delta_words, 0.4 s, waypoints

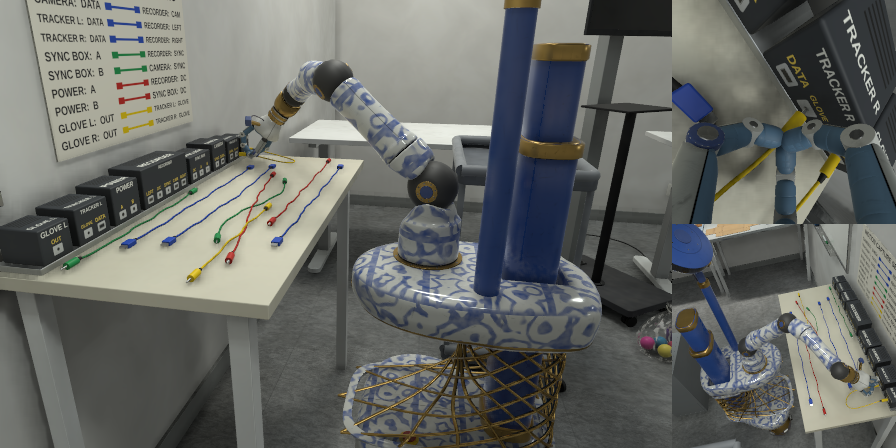R -278 325 1520, -64 76 15, -17 -33 93, 1, tips 0 -9 134, 5 3 131, -8 7 134. Base. Camera 1156, 0 35 94, 100 -1 0

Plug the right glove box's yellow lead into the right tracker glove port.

R left 10 away 1 tipaway 1 tipleft 3 close 1t500509494i494496495m510492491 B500500500
